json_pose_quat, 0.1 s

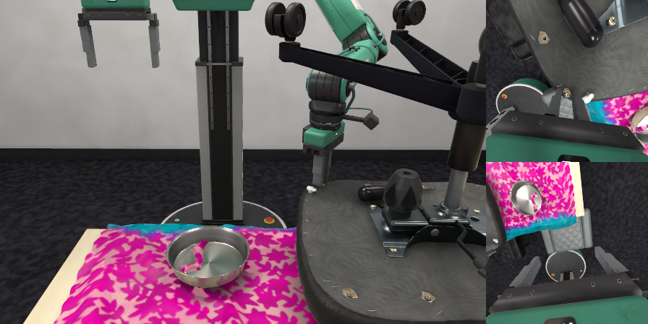R 645 -132 347, 0 0 -100, 0 -100 0, 110. L 619 269 88, 0 0 -100, 83 -56 0, 22. Camera 1384 100 465, -91 -1 -41, -1 100 0
{"right": {"position": [0.645, -0.132, 0.347], "rotation": [0.001, 1.000, 0.000, -0.001], "gripper": 0.110}, "left": {"position": [0.619, 0.269, 0.088], "rotation": [0.002, -0.883, -0.469, -0.001], "gripper": 0.022}}

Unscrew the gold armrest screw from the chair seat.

{"right": {"position": [0.645, -0.133, 0.347], "rotation": [0.000, 1.000, 0.000, 0.000]}, "left": {"position": [0.619, 0.269, 0.089], "rotation": [0.002, -0.969, -0.246, -0.001]}}
